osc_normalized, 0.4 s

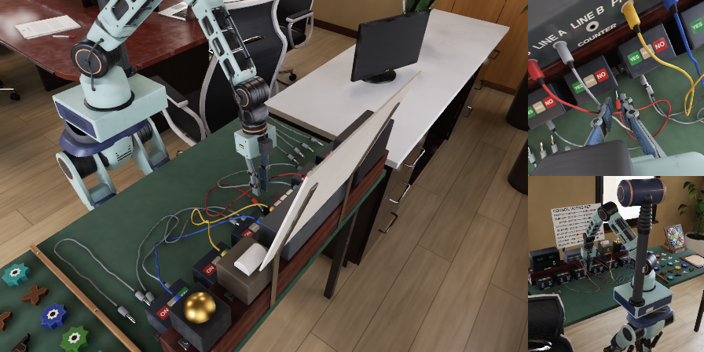R 559 86 95, 17 -4 -98, -21 -98 1, 18. Base. Camera 1016 -535 833, -43 60 -67, 79 61 3

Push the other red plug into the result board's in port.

[0.022, 0.008, -0.181, 0.006, 0.000, 0.100, 0.75, 0.000, 0.000, 0.000]
